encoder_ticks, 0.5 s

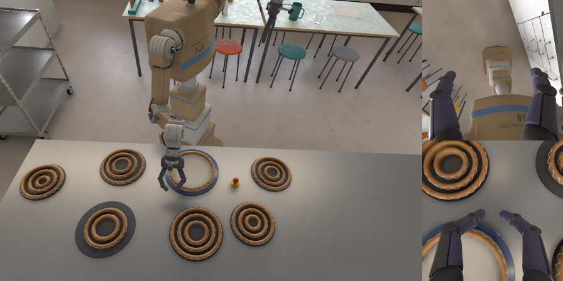R joints 9 28 36 98 31 -91 92, 311 -713 71, 22 -52 -82, -93 -36 -2, 24, tips 0 -21 146, 0 20 146. L joints 155 -15 -146 63 -41 86 -95, 399 71 413, 1 0 -100, 0 -100 0, 126, tips 0 75 146, 0 -74 147. Torso joints 578. Base. Camera 606 -1122 994, -22 60 -77, 90 43 8
2146,2367,2453,3164,2401,1012,3092,24,0,-21,146,0,20,146,3812,1873,385,2761,1578,3029,972,126,0,75,146,0,-74,147,578,0,0,2048

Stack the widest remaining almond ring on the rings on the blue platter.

2440,2480,2336,2688,2384,1212,3227,25,0,-21,146,0,21,146,3814,1875,386,2764,1577,3028,972,126,0,75,146,0,-74,147,578,0,0,2048
